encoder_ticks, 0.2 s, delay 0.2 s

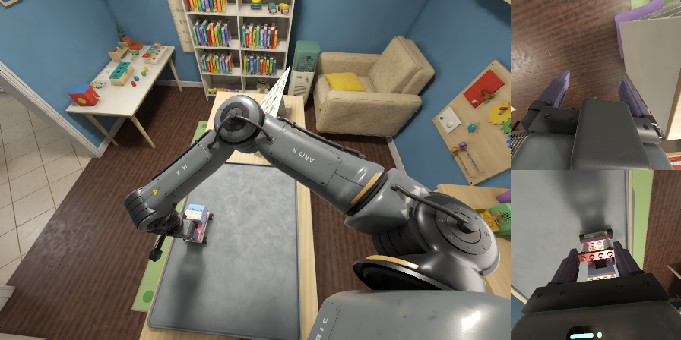R joints 93 9 -120 83 -62 5 -133, 498 -50 137, 2 -1 -100, 88 47 1, 63. L joints -12 109 -51 105 -25 5 101, 207 611 97, 0 0 -100, 0 -100 0, 94. Torso joints 561. Base. Head -55 58. Camera 200 -57 830, 31 -44 -85, -82 -58 0
3104,2150,688,2995,1344,2105,538,63,1909,3292,1471,3246,1765,2106,3197,94,561,0,0,2048,1423,2704

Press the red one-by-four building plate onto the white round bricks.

3102,2149,687,2994,1345,2104,538,53,1909,3292,1470,3246,1765,2106,3197,94,561,0,0,2048,1424,2704
